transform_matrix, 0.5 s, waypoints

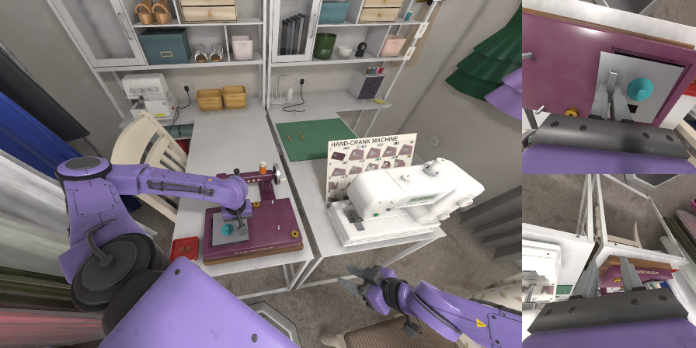R 363 -115 123, 16 56 -81, -96 28 0, 40. L 340 266 115, 5 -1 -100, -65 76 -4, 12. Base. Camera 118 42 719, 58 35 -74, 52 -85 0
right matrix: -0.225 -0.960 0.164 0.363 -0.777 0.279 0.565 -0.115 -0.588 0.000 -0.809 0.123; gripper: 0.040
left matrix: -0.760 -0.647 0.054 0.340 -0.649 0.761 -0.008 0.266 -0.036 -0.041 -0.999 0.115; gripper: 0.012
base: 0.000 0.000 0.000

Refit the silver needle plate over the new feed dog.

right matrix: -0.225 -0.960 0.164 0.363 -0.776 0.279 0.566 -0.115 -0.590 0.000 -0.808 0.123
left matrix: -0.760 -0.647 0.055 0.327 -0.648 0.762 0.008 0.272 -0.047 -0.030 -0.998 0.109; gripper: 0.000
